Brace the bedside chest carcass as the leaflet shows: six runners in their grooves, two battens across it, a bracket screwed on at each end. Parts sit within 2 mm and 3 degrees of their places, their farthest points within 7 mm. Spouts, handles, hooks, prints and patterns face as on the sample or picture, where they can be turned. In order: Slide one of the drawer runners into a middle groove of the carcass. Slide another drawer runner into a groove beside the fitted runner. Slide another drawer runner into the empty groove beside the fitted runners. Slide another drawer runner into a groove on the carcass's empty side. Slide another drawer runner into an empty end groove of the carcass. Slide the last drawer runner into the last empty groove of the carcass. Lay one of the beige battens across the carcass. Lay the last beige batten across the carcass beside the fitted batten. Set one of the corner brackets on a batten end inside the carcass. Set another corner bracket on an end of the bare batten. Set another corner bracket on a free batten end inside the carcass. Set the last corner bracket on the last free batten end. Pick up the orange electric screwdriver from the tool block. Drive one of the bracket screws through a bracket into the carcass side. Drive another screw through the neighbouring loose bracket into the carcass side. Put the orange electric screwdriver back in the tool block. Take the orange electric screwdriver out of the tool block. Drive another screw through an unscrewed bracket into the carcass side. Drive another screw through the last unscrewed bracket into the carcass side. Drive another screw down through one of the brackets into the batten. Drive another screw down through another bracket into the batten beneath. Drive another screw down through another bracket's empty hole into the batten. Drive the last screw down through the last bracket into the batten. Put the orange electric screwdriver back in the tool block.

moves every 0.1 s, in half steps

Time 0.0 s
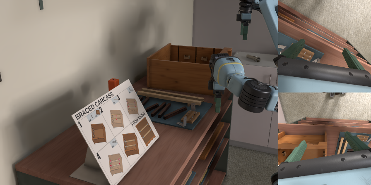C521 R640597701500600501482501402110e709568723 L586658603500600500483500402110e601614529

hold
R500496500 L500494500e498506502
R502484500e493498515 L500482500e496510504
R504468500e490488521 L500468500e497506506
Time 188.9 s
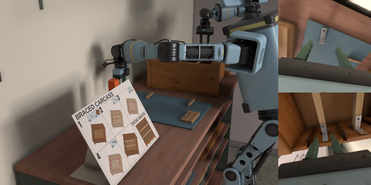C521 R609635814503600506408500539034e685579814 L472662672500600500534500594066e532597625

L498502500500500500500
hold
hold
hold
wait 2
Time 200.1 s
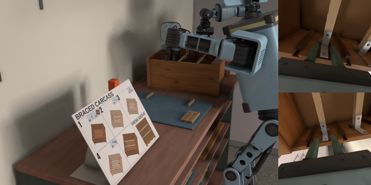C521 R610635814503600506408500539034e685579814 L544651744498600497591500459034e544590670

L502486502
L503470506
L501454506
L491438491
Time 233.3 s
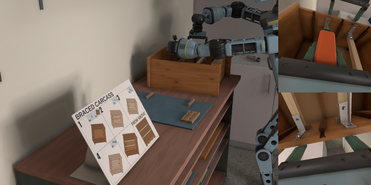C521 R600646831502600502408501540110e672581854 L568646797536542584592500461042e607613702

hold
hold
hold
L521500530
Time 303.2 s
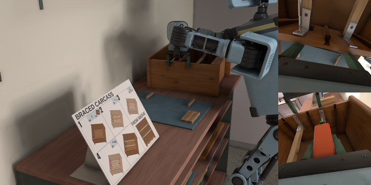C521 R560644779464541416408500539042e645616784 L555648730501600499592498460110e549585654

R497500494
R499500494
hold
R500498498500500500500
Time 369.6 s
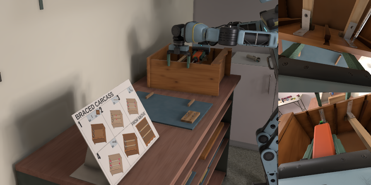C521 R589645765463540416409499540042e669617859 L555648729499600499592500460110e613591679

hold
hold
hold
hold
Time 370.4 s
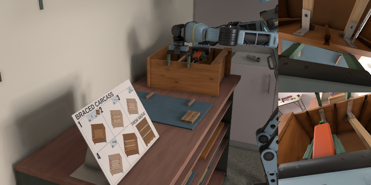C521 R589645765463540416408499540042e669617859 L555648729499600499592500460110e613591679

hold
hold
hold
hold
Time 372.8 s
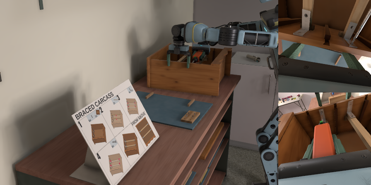C521 R589645765463540416408499540042e669617859 L555648729499600499591500460110e613591679

hold
R498496496
hold
hold
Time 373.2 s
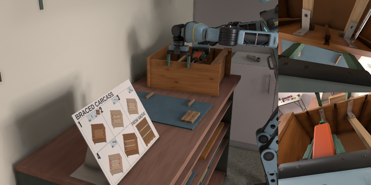C521 R589645765463540416408499540042e669617859 L555648729499600499591500460110e613591679

R498496496
hold
hold
hold
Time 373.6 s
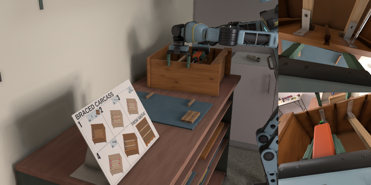C521 R589645765463540416408499540042e669617859 L555648729499600499591500460110e613591679

hold
hold
hold
hold
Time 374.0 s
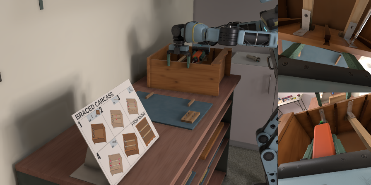C521 R589645765463540416408499540042e669617859 L555648729499600499591500460110e613591679

R498496496
hold
R498494496
hold
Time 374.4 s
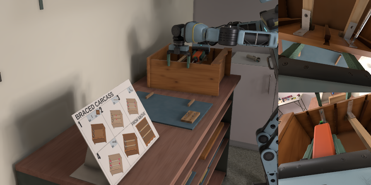C521 R589645765463540416408499540042e669617859 L555648729499600499591500460110e613591679

hold
hold
hold
hold
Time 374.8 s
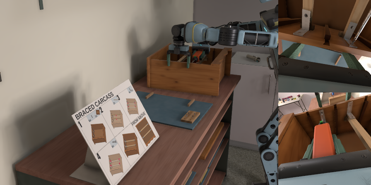C521 R588644765463540416408499540042e669617859 L555648729499600499591500460110e613591679

hold
hold
hold
R500500500
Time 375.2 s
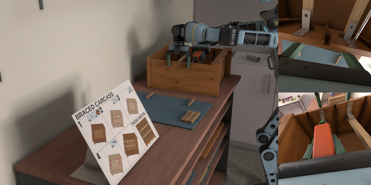C521 R588645765463539416408499540042e669617859 L555648729499600499591500460110e613591679

hold
R500500502
R500500502
hold
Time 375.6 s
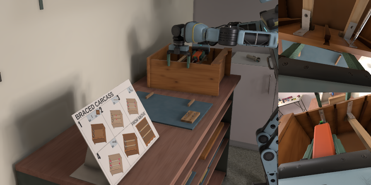C521 R588645765463539416408499540042e669617859 L555648729499600499591500460110e613591679

hold
hold
hold
R500500500
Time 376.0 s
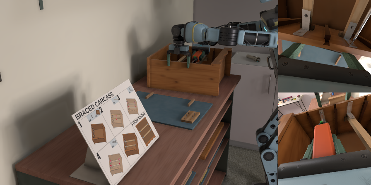C521 R588645765463539416408499540042e669617859 L555648729499600499591500460110e613591679

R500500498
R499498494
R499498494
hold
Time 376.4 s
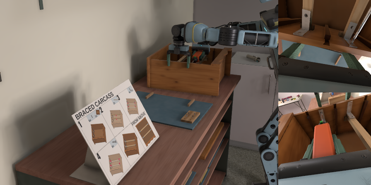C521 R588645765463540416408499540042e669617859 L555648729499600499591500460110e613591679

R499498494
hold
R499498492
hold
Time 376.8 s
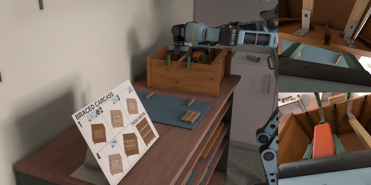C521 R588645765463540416409499540042e669617859 L555648729499600499591500460110e613591679

hold
R500496498
R502496502
hold
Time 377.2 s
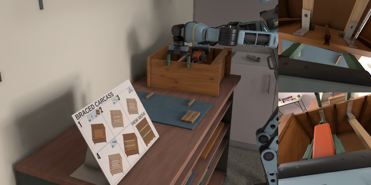C521 R588645765463539416408499540042e669617859 L555648729499600499592500460110e613591679

R500500502
hold
hold
hold
hold
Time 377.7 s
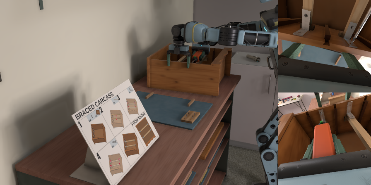C521 R588645765463539416408499540042e669617859 L555648729499600499591500460110e613591679

hold
R502496498
hold
R500498496
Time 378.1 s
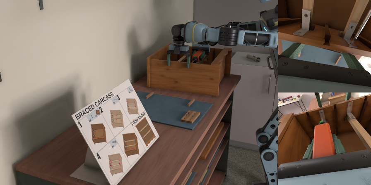C521 R588645765463539416408499540042e669617859 L555648729499600499591500460110e613591679

R500500496
R499500492
hold
R499498492
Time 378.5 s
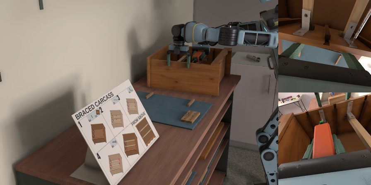C521 R588645765463540416409499540042e669617859 L555648729499600499591500460110e613591679

hold
hold
hold
hold
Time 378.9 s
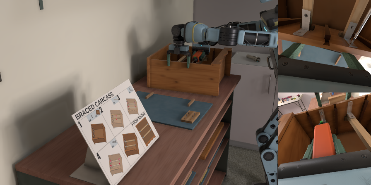C521 R588645765463540416408499540042e669617859 L555648729499600499591500460110e613591679

hold
hold
hold
hold
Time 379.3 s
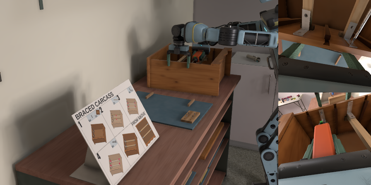C521 R588645765463540416408499540042e669617859 L555648729499600499591500460110e613591679

R500496496
R500496500
R500496502
hold
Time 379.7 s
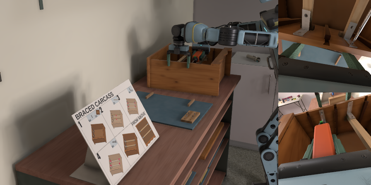C521 R588645765463539416408499540042e669617859 L555648729499600499592500460110e613591679

hold
hold
hold
hold
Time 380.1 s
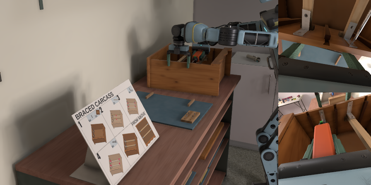C521 R588645765463539416408499540042e669617859 L555648729499600499591500460110e613591679

R500498500
R500498498
hold
R500498496
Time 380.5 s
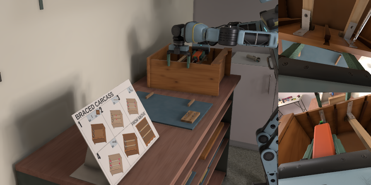C521 R588645765463539416408499540042e669617859 L555648729499600499591500460110e613591679

R499498492
hold
hold
R499500492
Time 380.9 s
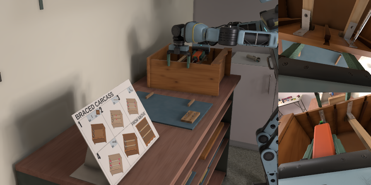C521 R588645765463540416409499540042e669617859 L555648729499600499591500460110e613591679

hold
hold
hold
hold
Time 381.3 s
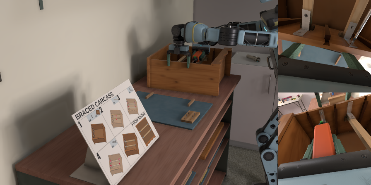C521 R588645765463540416409499540042e669617859 L555648729499600499591500460110e613591679

hold
hold
hold
hold
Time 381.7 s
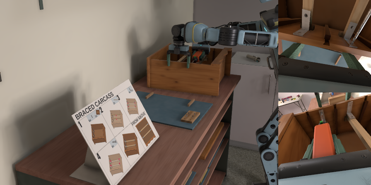C521 R588645765463540416409499540042e669617859 L555648729499600499591500460110e613591679

R499498490
R499498488
hold
R497498486
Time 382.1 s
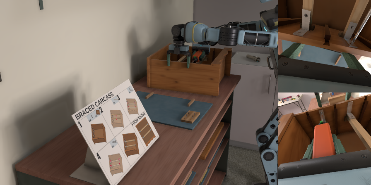C521 R588645765462540416409499540042e669617859 L555648729499600499591500460110e613591679

hold
hold
hold
hold
